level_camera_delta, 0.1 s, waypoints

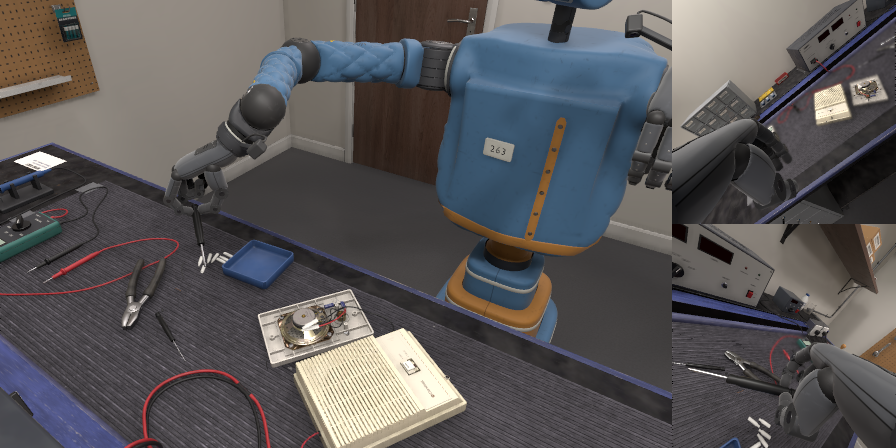R -242 423 671, -12 99 -10, -99 -13 -9, 0, tips 17 38 107, 25 60 109, 6 45 63, -14 43 56. L 402 268 533, 0 100 0, 55 0 84, 22, tips 17 -27 124, 25 -66 125, 6 -66 125, -14 -67 121. Camera 548, 0 55 83, 100 0 0

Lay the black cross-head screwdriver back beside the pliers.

R459524536485525483501t502505497i499494497r500500500 L500500500500500500499t500500500i500500500m500500500r500500500
